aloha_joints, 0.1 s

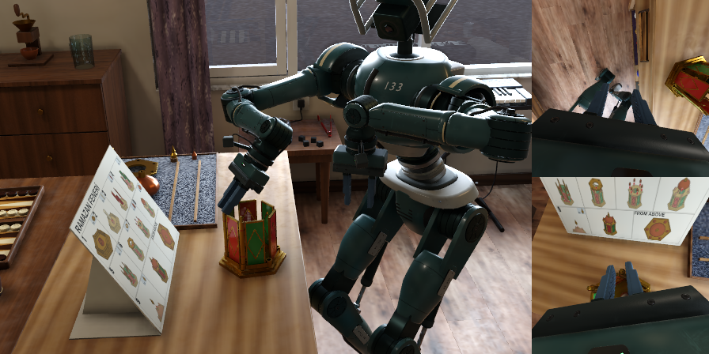R joints 81 15 -83 96 -138 95 -94, 556 -29 159, 63 -13 -77, -19 -98 1, 20. L joints 112 55 -101 129 -75 88 -71, 338 192 197, 0 0 -100, 60 -80 0, 40. Torso joints 344. Base. Camera 1233 1194 880, -49 -76 -42, -83 56 -3
[1.962, 0.962, -1.755, 2.255, -1.310, 1.541, -1.232, 0.37, 1.410, 0.269, -1.444, 1.668, -2.413, 1.652, -1.640, 0.18, 0.344, 0.000, 0.000, 0.000]

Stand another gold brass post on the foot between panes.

[1.963, 0.962, -1.755, 2.255, -1.310, 1.541, -1.232, 0.37, 1.416, 0.269, -1.441, 1.669, -2.409, 1.656, -1.642, 0.18, 0.344, 0.000, 0.000, 0.000]
